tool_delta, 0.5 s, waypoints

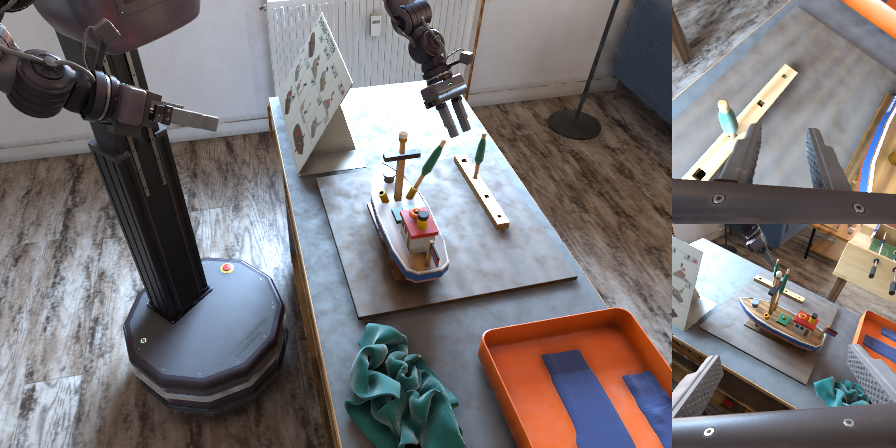R -225 461 716, 74 52 44, 63 -28 -73, 110. L 286 752 1102, 39 74 -54, -71 -13 -69, 39. Base. Camera 945, -1 69 72, 100 1 0

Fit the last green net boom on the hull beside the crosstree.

R500501500 L486446522529499488500 B500500500
